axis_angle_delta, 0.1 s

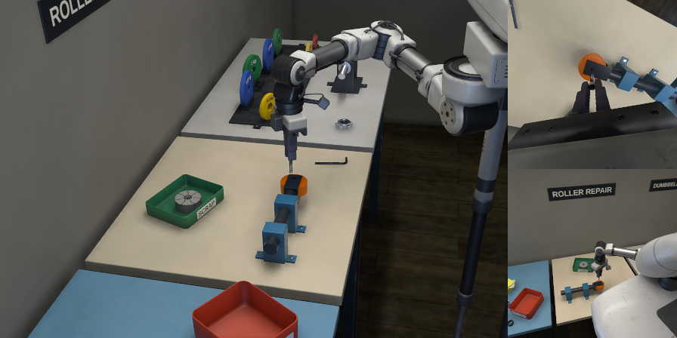R 646 -72 161, 0 1 -100, -33 94 1, 11. Base. Camera 674 1361 984, 4 -86 -52, -100 -2 -5

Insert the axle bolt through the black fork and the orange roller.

position: -0.7 -0.1 -0.5; rotation: 0.00 0.00 1.00 6.5; gripper: 0.0
base: 0.0 0.0 0.0
